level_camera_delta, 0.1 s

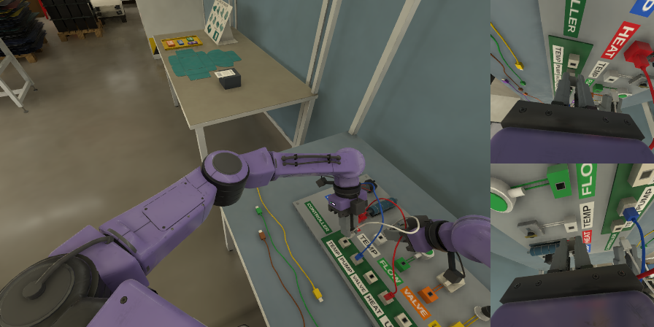R 428 603 284, -19 87 46, -92 1 -39, 15. L 304 604 295, 19 87 -46, 92 0 39, 15. Base. Camera 691, 0 73 68, 100 0 0

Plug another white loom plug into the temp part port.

R500516500500500500486 L499514499500500500485 B500500500
